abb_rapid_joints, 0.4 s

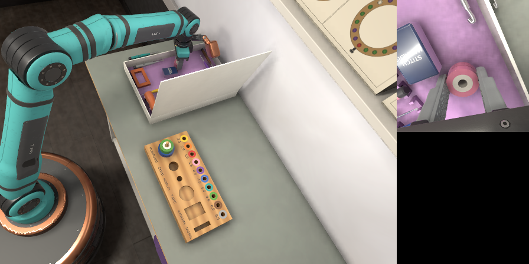R joints -5 21 89 0 70 35, 846 66 803, 0 0 -100, 51 86 0, 36. Camera 230 -516 1743, 43 25 -87, 74 -64 18
MoveAbsJ [-4.8,21.0,89.3,-0.1,69.6,35.2], vmax, fine, tool0;
g_MoveTo 36.1;

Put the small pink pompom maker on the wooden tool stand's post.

MoveAbsJ [-5.3,16.2,90.8,-2.1,69.7,36.3], vmax, fine, tool0;
g_MoveTo 0.0;
